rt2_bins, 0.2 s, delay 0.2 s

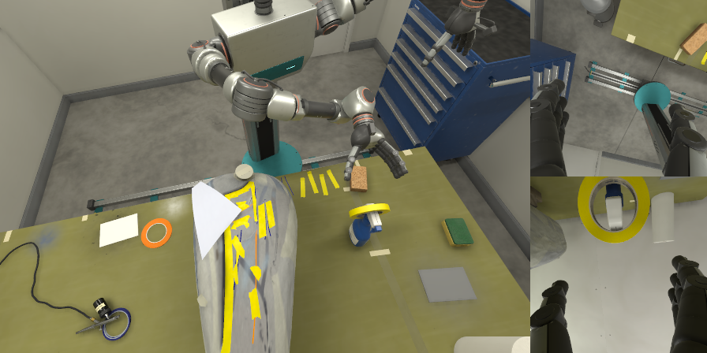R 729 8 306, 89 -37 -27, 38 92 0, 126, tips 0 -76 145, 23 74 147, 0 74 146, -23 74 147. L 495 446 392, 0 0 -100, 0 -100 0, 126, tips 0 76 145, 23 -74 147, 0 -74 147, -23 -74 147. Base. Camera 970 -405 952, -50 18 -85, 44 90 -7

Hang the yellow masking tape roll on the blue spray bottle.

0 128 128 128 128 128 128 0 128 128 128 128 128 128 128 128 128 128 128 128 128 128 128 128 128 128 0 128 128 128 128 128 128 128 128 128 128 128 128 128 128 128
